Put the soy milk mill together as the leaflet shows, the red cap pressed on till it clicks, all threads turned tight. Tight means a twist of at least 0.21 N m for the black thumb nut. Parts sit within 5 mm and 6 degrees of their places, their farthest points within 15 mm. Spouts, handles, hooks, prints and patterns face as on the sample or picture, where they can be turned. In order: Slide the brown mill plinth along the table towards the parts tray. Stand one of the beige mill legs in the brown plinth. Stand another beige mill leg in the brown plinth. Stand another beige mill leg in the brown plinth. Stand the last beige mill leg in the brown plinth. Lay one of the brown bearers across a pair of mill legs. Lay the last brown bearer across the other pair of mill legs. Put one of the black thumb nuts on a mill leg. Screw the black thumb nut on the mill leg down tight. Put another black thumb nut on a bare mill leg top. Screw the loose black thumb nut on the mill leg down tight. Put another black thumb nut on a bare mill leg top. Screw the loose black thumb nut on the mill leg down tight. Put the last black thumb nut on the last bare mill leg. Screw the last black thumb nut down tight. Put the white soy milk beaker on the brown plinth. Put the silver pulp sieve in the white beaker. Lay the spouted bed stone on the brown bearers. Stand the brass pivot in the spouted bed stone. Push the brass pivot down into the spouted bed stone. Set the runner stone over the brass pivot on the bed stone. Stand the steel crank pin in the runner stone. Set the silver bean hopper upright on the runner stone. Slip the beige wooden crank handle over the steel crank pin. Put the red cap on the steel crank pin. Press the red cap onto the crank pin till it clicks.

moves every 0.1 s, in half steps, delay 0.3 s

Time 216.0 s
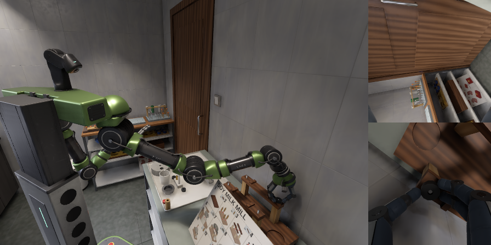C521 R613656405500600500407500537026t500478644i512521646m488522646e512620414 L428651564567533567474594480126t500603627i512398629m488398629e345667481

Rt500518493i500485495m500484495
Rt500530485i500475490m500475490
Rt500529484i500477490m500476489
Rt500526487i500478491m500476490
R496496498500518500500t500524489i500480492m500478491
R496496498500560500500t500523489
R496498498500598500500t500522490i500481493m500479492
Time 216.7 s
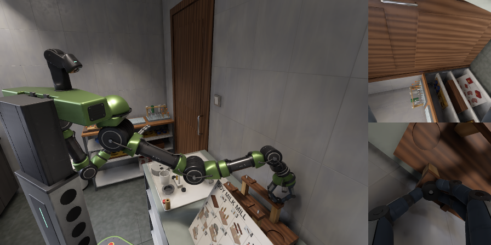C521 R613656405500600500407500537018t500482643i512517645m488519646e512620414 L428651564567533567474594480126t500603627i512398629m488398629e345667481

R496498500500622498500i500482493m500480492
R496498500498610498500t500521491
R498498498498576498500
R498498498498538500500t500512496i500490497m500489497
R496496498t500501500i500499500m500499500
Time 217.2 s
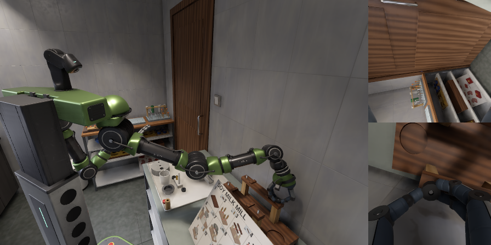C521 R613656405500600501440499580018t500482643i512517645m488519646e517609418 L428651564567533567474594480126t500603627i512398629m488398629e345666481

R496496498500486500500t500499500i500501500m500501500
R496496500500448500500t500498500i500503500m500502500
R496498500500412500500t500499499
R496498500500388498500m500501500
R496496500500386498500t500502499i500499500m500499500
